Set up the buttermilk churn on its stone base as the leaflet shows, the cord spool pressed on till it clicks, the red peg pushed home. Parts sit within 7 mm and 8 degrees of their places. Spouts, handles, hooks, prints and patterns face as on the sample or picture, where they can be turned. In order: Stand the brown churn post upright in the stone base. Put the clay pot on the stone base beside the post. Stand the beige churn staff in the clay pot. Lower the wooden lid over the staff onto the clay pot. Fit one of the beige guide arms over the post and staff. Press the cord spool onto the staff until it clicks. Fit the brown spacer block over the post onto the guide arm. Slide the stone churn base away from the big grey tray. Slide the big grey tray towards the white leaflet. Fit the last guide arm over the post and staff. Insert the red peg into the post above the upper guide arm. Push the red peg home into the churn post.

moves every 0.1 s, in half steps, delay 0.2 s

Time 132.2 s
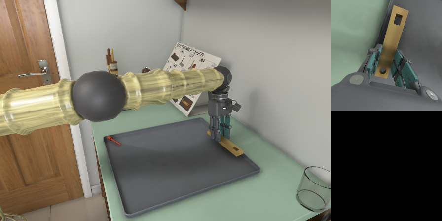C527 R558616430511598481412501453034e463548360

hold
R500496502
hold
hold
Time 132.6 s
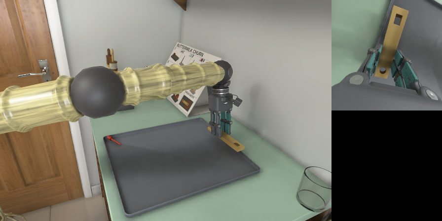C527 R558612430511597481412501453034e463546361

hold
R484486504500492502500
R467470511501482504500
R448450520501470506500
R433436526501462510500
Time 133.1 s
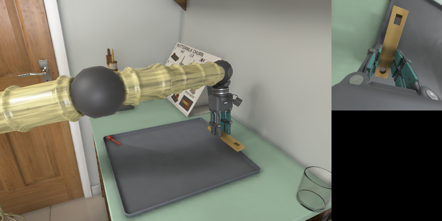C527 R557612431511598481413500451034e463546360

R424432535502456512500
R421432542502452512500
R422434548502450512500
R420436550504450512500e493480491
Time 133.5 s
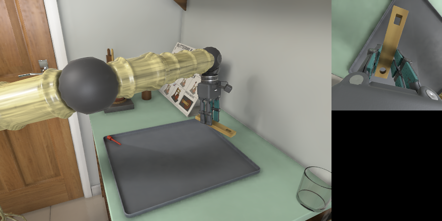C527 R544600436510598485429496429034e461539353

R421440552504450512500e493482497
R421440554503450510500e494482503
R420442558503448510500e493478509
R420444560503448508500e492478513
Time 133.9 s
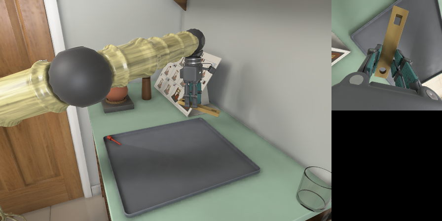C527 R528586446508599490460494408034e459534350

R422444560503448508500
R422446560505448507500
R420448562505446507500
R421452564505446505500
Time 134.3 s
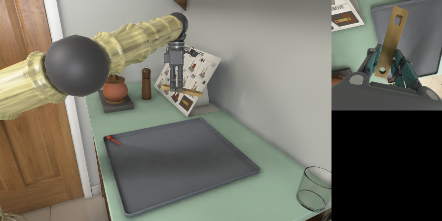C527 R511574458506600495498495400034e457529353

R421452566507446505500
R423452564507448505500
R421454564507448503500
R423458566507446503500e494492539
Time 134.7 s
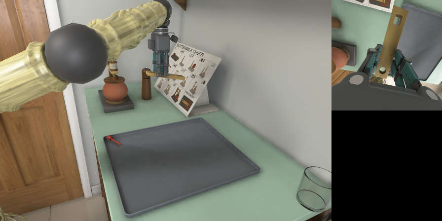C527 R494564472503600500538499407034e455524359

R421460568508446503500e494494541
R421460568508444501500e492492544
R421462566508444499500
R419466567508444499500
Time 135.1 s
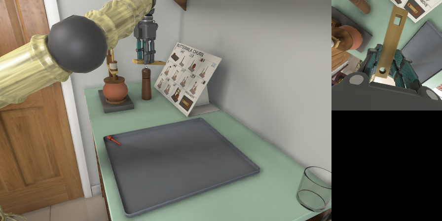C527 R477555486500600506571504430034e453522367

R417470571510444499500
R419472571510444499500
R419476571512442498500
R419480571512442496500
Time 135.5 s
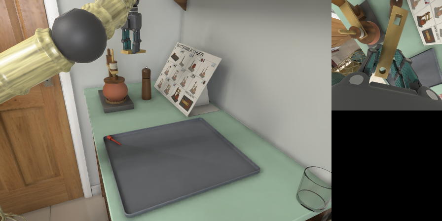C527 R460547500498599511594506466034e451519378

R424488564512446496500
R434494556510452497500
R450500542508464497500
R466502527506476497500
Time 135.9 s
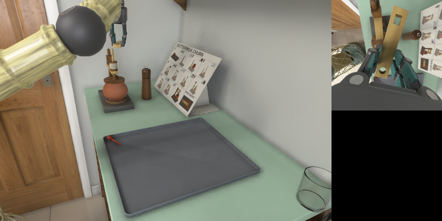C527 R443543515495598517600504508034e448518390

R480502515506484497500
R487500510504490499500
hold
hold
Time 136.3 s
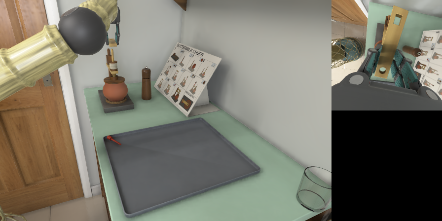C527 R435543522493598519596501527034e447519395

hold
hold
hold
R498500500
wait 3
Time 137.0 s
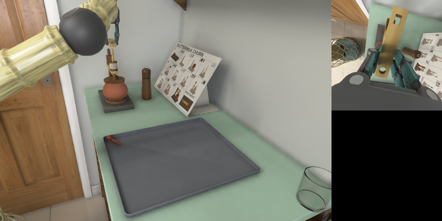C527 R434543523493598520595501530034e447520395

hold
R500500500
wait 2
R493502505502494500500
R488506512502490500500e504514512
R488514514502490498500
R494522511502492498500
R497526505502496500500
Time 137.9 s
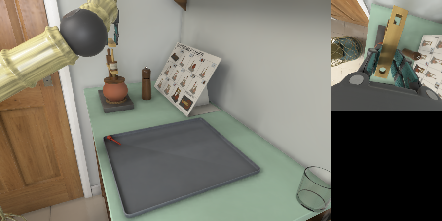C527 R433544523492597521594501534034e447521396

R498528500
R498528500
R498528502
R498524502
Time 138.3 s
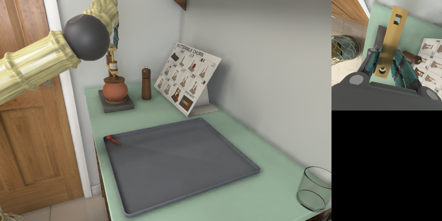C527 R432550525492597522593499537034e448524397

R498522500
R500520498
R500520500
R500520500
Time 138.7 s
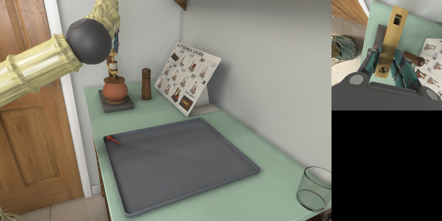C527 R432555525492597522593500537034e449526396

R500520500
R500518500
R498516500
R498514500
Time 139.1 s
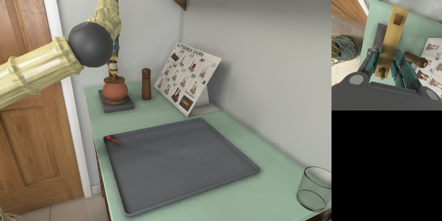C527 R432560525492597521593500537034e450528396

R498512500
R500508500
hold
hold
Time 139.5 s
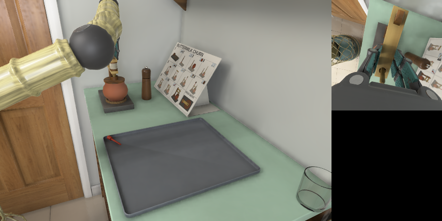C527 R432563525492597522593500537034e451529395

hold
hold
R498504500500500500523
hold
hold
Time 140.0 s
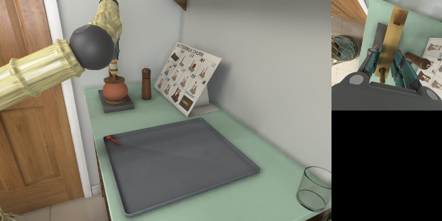C527 R432563525492597522593500537034e451529395

hold
R498488500
R500472500
R500454500
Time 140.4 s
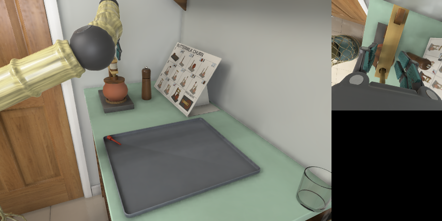C527 R432564525492597522593500537057e451529395

R500438498
R501430496498508498500
R508428489493524497500
R513442478490540498500
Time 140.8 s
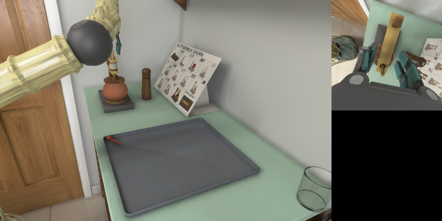C527 R432557525492597522593500537057e449525396

R515462461485554496500
R516484447485560494500
R515500437487560492500e496472460
R512514431488560490500
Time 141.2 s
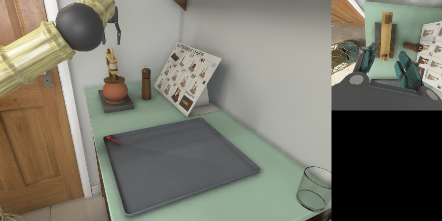C527 R435543520498599516599500510057e445516395

R509524426490562489500
R507530424492560489500
R506536420494560487500
R506542416494560485500
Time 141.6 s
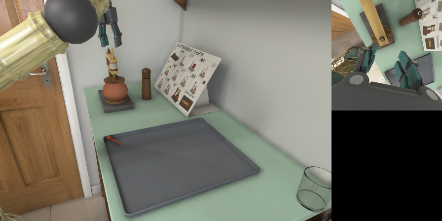C527 R437545506510599506594492466057e444510384

R506548414496560484500e502492443
R506552416497560482463e504496445
R506558416499560482500
R506560416501558480500
